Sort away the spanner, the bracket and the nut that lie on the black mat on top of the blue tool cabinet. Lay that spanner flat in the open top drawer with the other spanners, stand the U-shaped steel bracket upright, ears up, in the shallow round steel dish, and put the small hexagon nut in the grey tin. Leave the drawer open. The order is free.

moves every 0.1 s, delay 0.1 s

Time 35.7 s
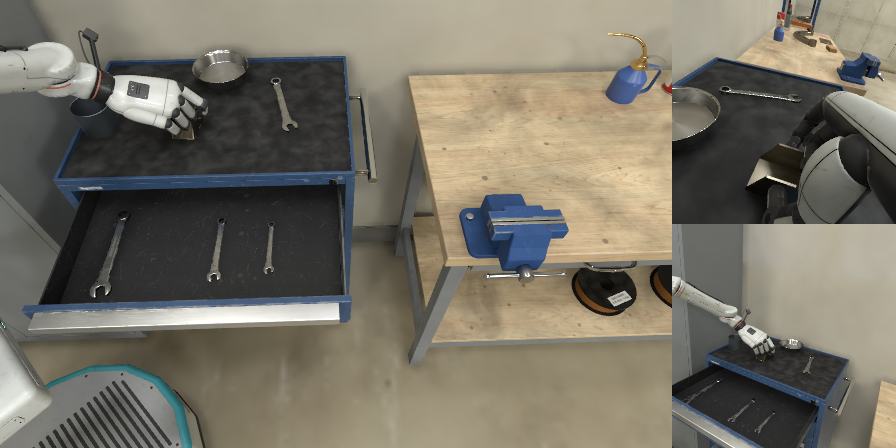C554 R405671459518590540598486488030t523531658i523602660m509561595r486558584l470558576e334577342

R499479497i502489497m500500496r500501496l500501497
R498478496t501511498m500501497l500501497
R498481495r499502498
R499488497m500502498
hold
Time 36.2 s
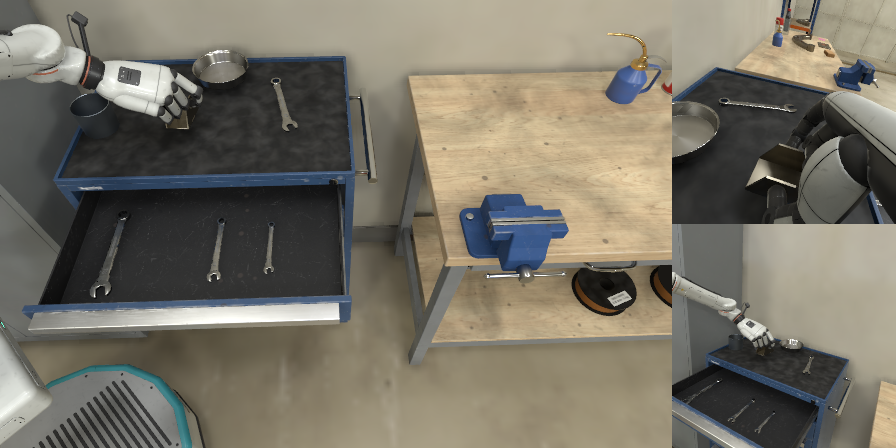C554 R405662458518590540598486488031t523531658i523602660m509563590r486559580l469559573e332575338

Rr500502499
R500498498
hold
hold
R503495509500498500500
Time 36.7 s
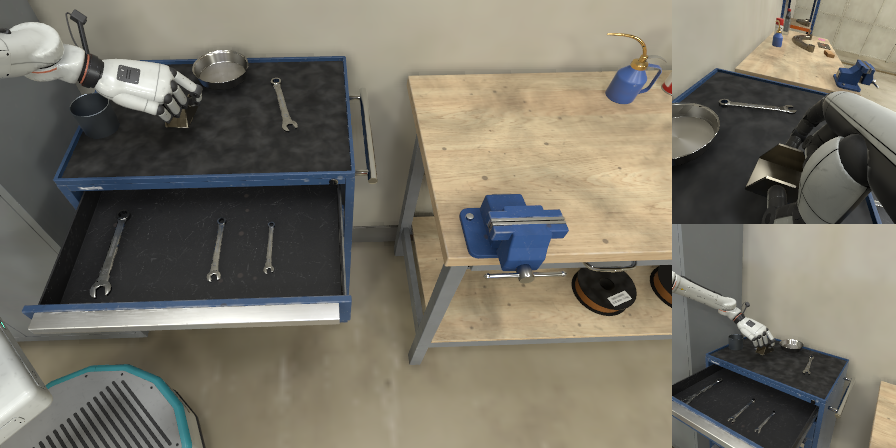C554 R405662458518590540598486488031t523531658i523602660m509564589r486561579l469559572e332575338

R507491521500495500500
R511492533500489500500
R514494541501484500500
R516495547501481500500
R516494549501480500500
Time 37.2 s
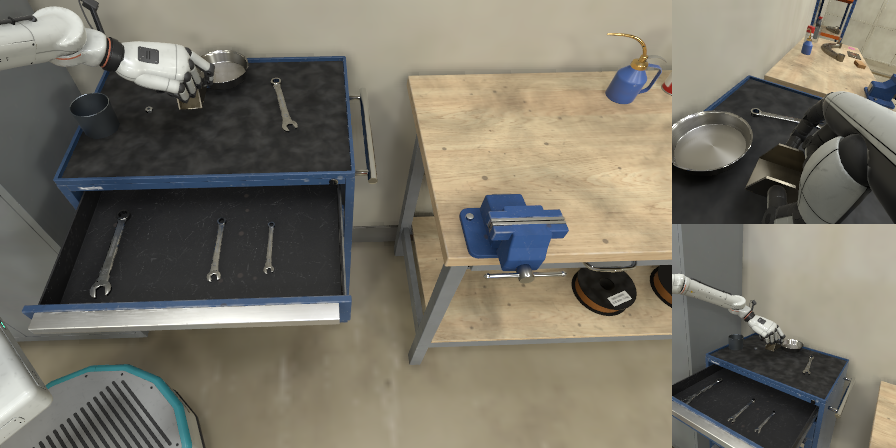C554 R409659475510590542599486507031t522531658i523602660m509564589r486561579l469559572e337580345

R515493549502480500500
R516494547503481500500
R515498543503484499500
R514502539503486499500
R510509531503491500500
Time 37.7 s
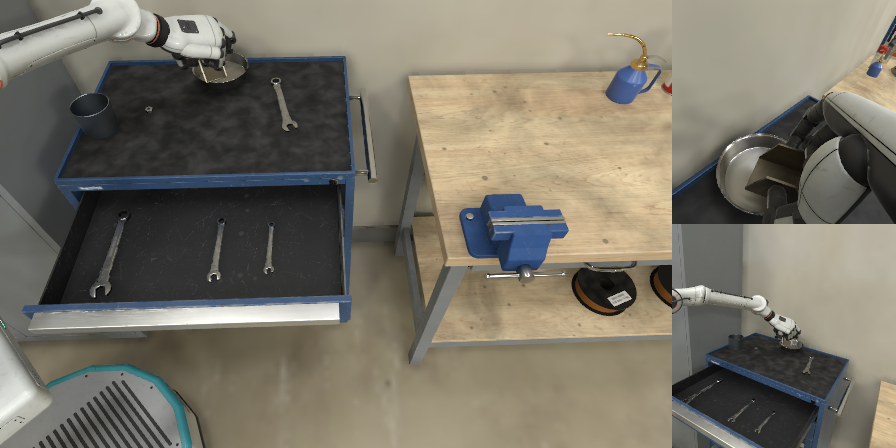C554 R416659501495591542591487540031t522531658i523602660m509564589r486561579l469559572e348596361

R508517520503496500500
R503521511
R501515504
R500508500t502512497
R500502498
